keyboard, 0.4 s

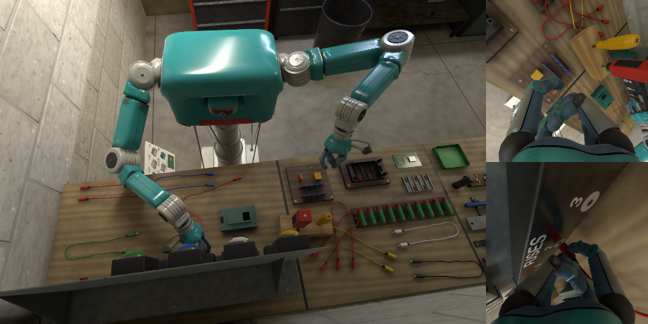R -126 932 81, 41 74 -53, 14 52 84, 0, tips 0 22 80, 12 0 123, 0 -7 99, -10 0 122. L 313 796 352, -6 89 -45, 22 -42 -88, 0, tips 0 -22 80, 15 0 123, 0 8 98, -15 0 123. Base. Camera 1860, 1 91 42, 100 -1 0

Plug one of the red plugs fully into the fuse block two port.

R> d1 r1 s1 k2 j10
